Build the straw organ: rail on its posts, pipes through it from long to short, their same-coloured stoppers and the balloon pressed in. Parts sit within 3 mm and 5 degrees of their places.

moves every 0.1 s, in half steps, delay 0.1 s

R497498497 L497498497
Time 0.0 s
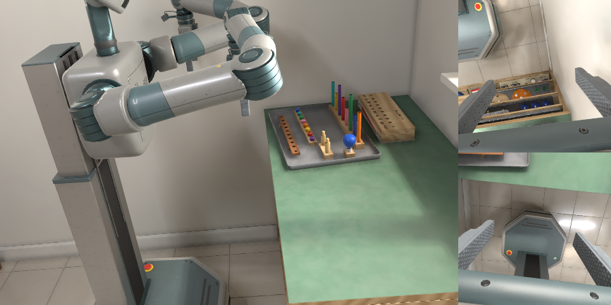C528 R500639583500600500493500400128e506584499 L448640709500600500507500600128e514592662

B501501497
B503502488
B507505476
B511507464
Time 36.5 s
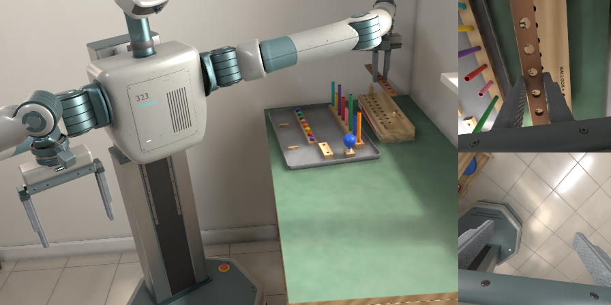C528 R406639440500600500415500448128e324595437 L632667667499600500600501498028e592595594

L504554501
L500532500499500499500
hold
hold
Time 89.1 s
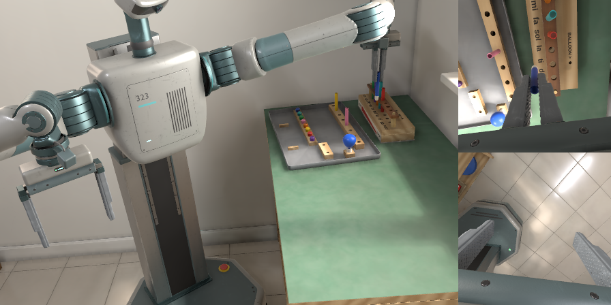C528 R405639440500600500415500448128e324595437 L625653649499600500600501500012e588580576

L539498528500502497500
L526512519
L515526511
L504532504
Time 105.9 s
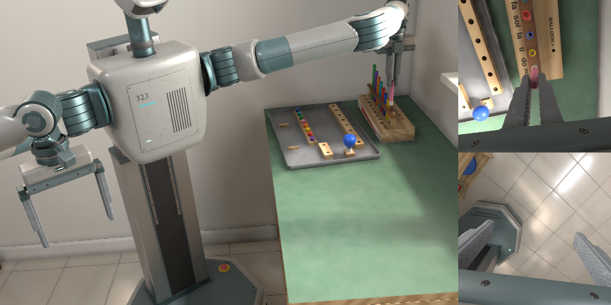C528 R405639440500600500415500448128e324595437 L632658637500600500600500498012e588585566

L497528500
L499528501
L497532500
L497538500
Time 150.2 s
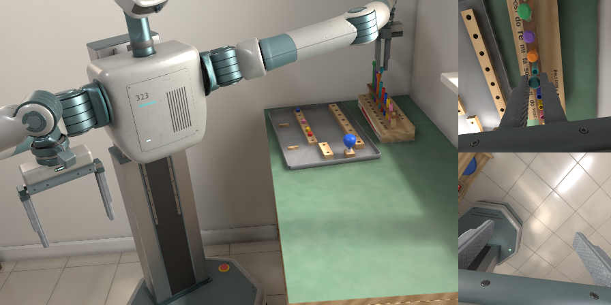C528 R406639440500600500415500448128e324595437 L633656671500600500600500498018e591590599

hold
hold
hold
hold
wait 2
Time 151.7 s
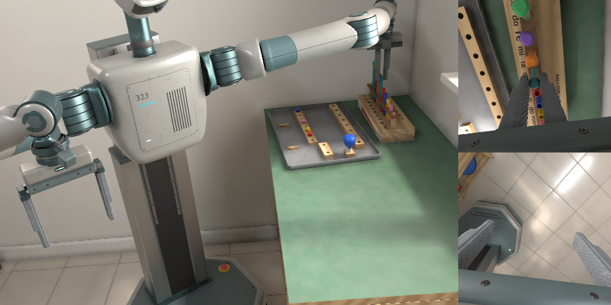C528 R406639440500600500415500448128e324595437 L633664671500600500600500498018e591593598

hold
L497502500
hold
hold
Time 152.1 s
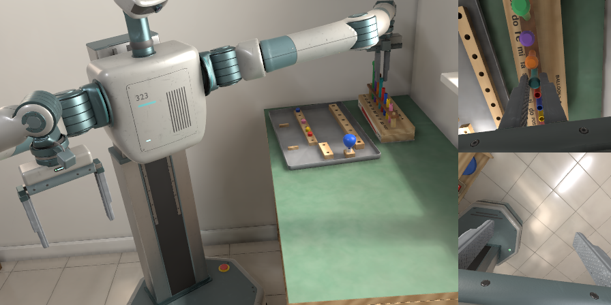C528 R405639440500600500415500448128e324595437 L633665671500600500600500498018e591594598

L499500501500500500510
L499496501
L499488501
L497480500
L497472500
L497470500
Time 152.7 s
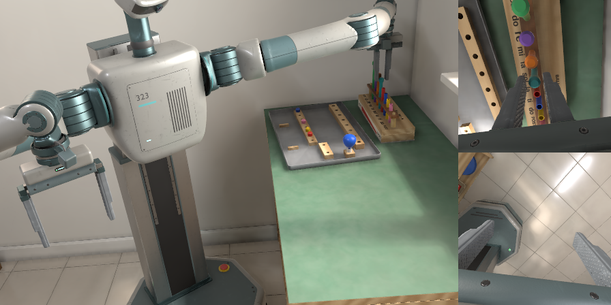C528 R406639440500600500415500448128e324595437 L633663672500600500600500498028e591593598

L499478499
hold
hold
L497498500500500500472
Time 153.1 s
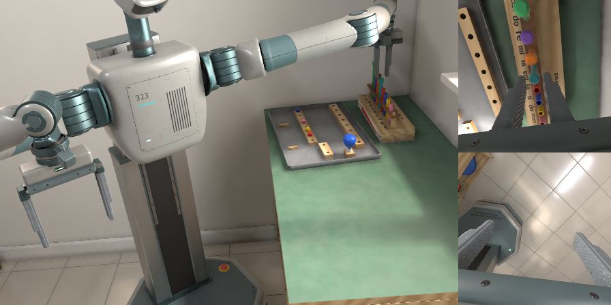C528 R406639440500600500415500448128e324595437 L633660671500600500600500498028e591592598

hold
hold
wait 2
L497506500
L497516500
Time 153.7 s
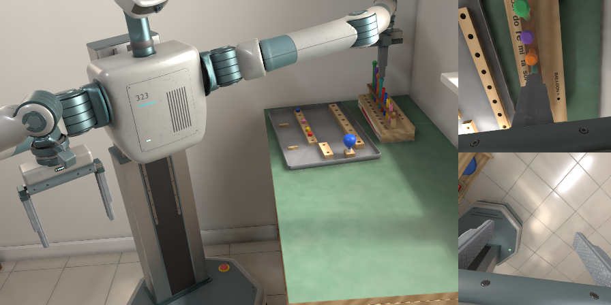C528 R406639440500600500415500448128e324595437 L633661671500600500600500498000e591592598

L496524502
L497524503
L499524501
hold
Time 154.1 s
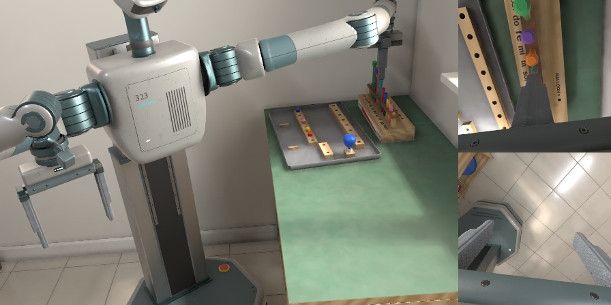C528 R405639439500600500415500448128e324595437 L633662671500600501600500498000e591593598

L503522503497500500500
hold
L502522504
hold
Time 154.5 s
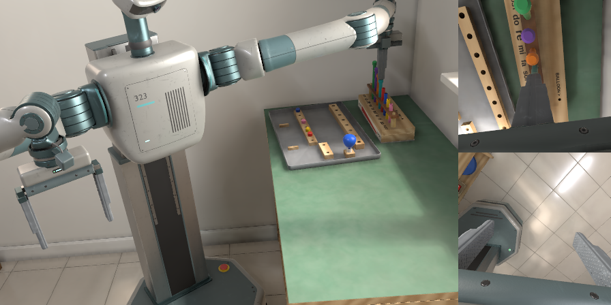C528 R405639439500600500415500448128e324595437 L633662671500600500600500498000e591593598

L502512504
L502496504
L487476499
L459458489
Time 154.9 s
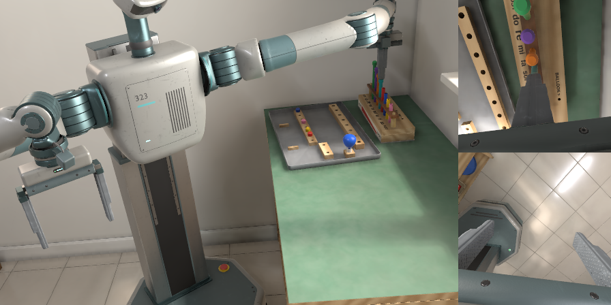C528 R406639440500600500415500448128e324595437 L633662671500600500600500498000e591592598

L423456474500498500500e499478434
L394478461e500488418
L378508458500496500536
L375532458
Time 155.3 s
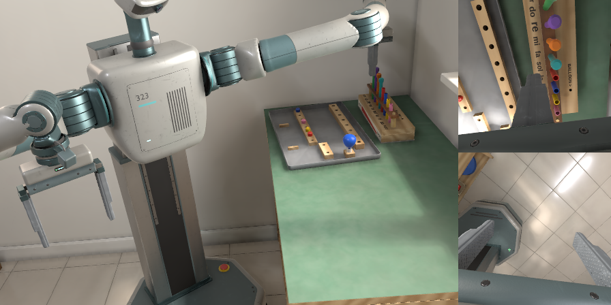C528 R405639440500600500415500448128e324595437 L618657666501600500600499499000e591589586

L375544458500496503500
L375548458500496503500
L375548458
L374548459500496503500
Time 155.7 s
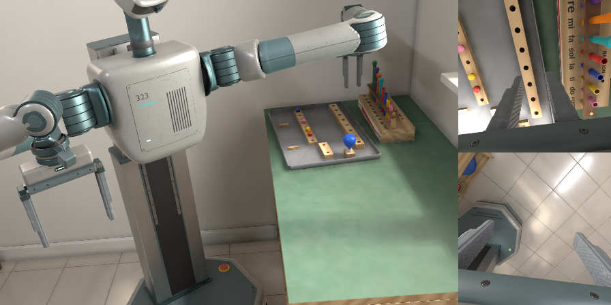C528 R406639440500600500415500448128e324595437 L597665658501600500600499502036e590589575

L374550459
L375552458500496503500
L381556460
L390556463499496501500
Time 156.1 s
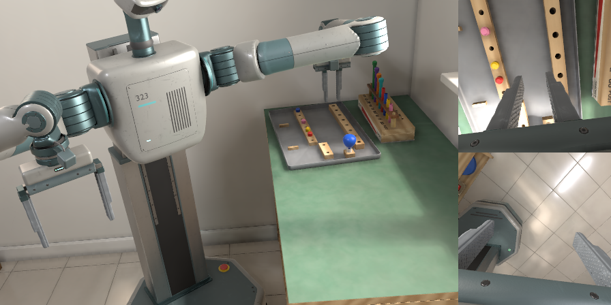C528 R405639440500600500415500448128e324595437 L576674651501600501600499504036e590591570

L403558467e503524497
L417558472e504526501
L434560480500498503500
L453560486
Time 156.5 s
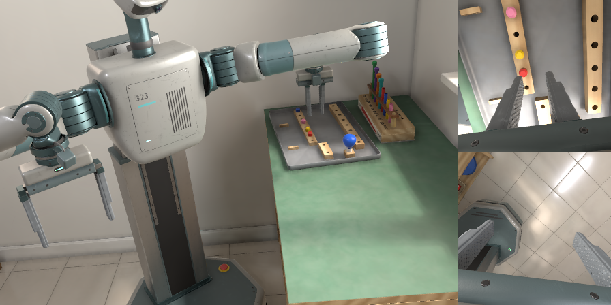C528 R405639440500600500415500448128e324595437 L562685646501600500600499505036e590594571

L470558491
L484554496
L494540500
L499522501
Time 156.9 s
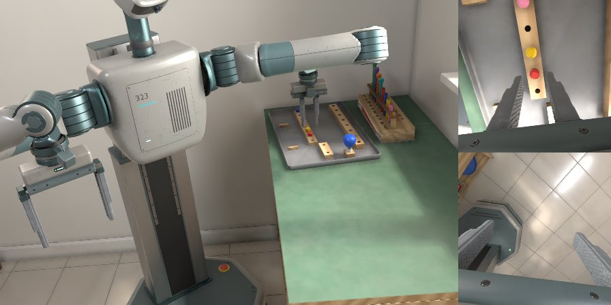C528 R405639440500600500415500448128e324595437 L558694645500600500600500505036e591598573

hold
hold
hold
L499514501
L499528501
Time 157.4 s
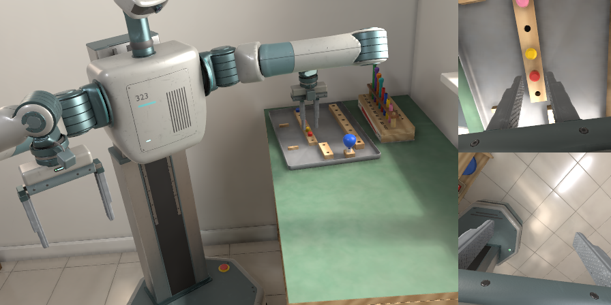C528 R405639440500600500415500448128e324595437 L558696645500600500600500505036e591599573

L499538501
L499538501
L499526501
hold
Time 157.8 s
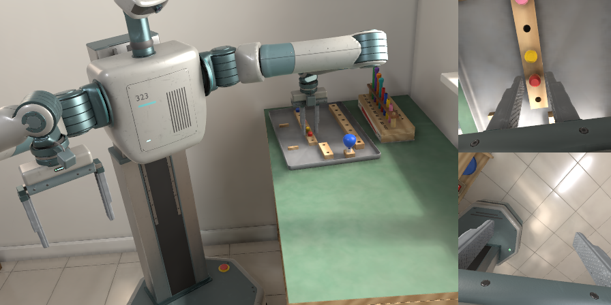C528 R405639440500600500415500448128e324595437 L558702645500600500600500506036e591601575

hold
L497498500500500500464
hold
hold
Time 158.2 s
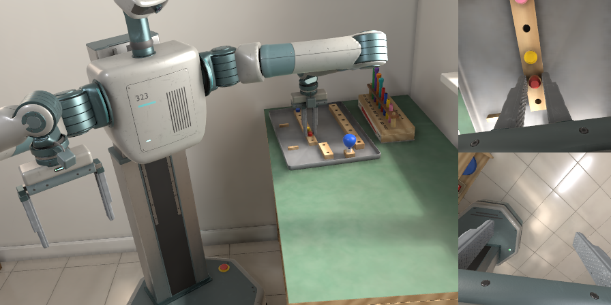C528 R405639440500600500415500448128e324595437 L558702645500600500600500506018e591602575

hold
hold
L500500500
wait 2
L499498501
L499496501
L499482501
L500464503
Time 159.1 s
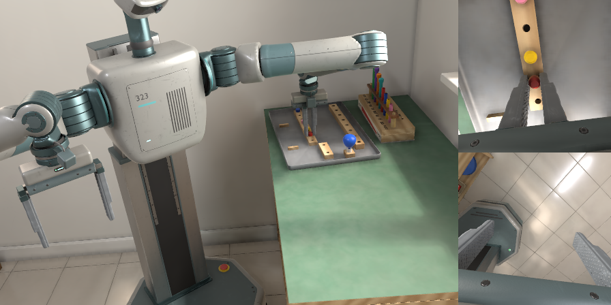C528 R405639440500600500415500448128e324595437 L558702645500600500600500506018e591601575

L509436503
L521416506
L546404513499502499500
L567404519
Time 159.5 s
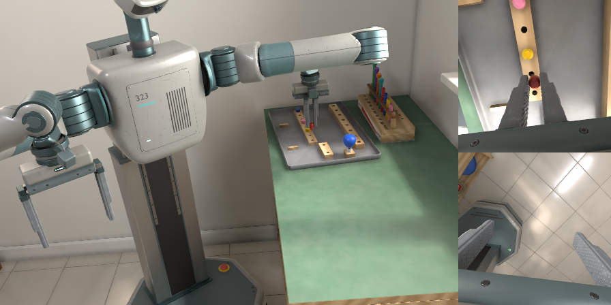C528 R405639440500600500415500448128e324595437 L561689646500600500600500505018e590596571

L587412524500504500500
L600422525500504500500
L609432527
L613438528
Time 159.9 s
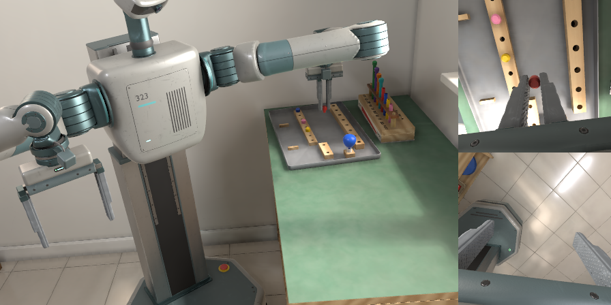C528 R405639440500600500415500448128e324595437 L578675649499600500600501503018e589591568

L616444531499504499500
L617446530
L617446530500504497500
L616448528
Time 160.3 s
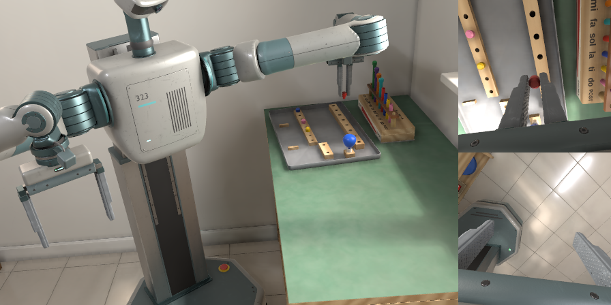C528 R405639440500600500415500448128e324595437 L598666654499600499600501501018e590589572

L616448528501504499500
L613452528
L609458527500504497500
L597466525
